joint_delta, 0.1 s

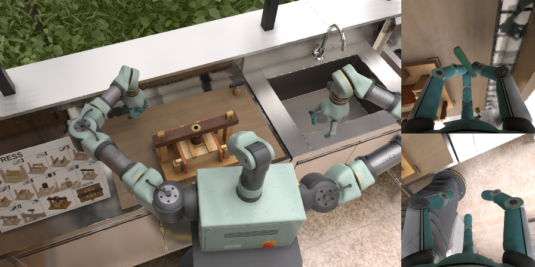R joints 131 70 -104 127 -109 126 -42, 331 -337 308, 0 0 -100, -57 -82 0, 59, tips 0 -38 146, 32 18 146, -33 19 146. L joints 91 51 -93 84 -123 97 45, 580 355 144, 14 0 -99, 74 66 10, 8, tips 0 17 147, 7 -7 144, -7 -7 144. Torso joints 402. Base. Camera -394 163 1352, 57 -4 -82, -7 -100 0

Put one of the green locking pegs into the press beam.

R500500500500500500500499t500501500i499499500m500500500 L539481497562517530436492t500493497i497505498m503505498 B500500500
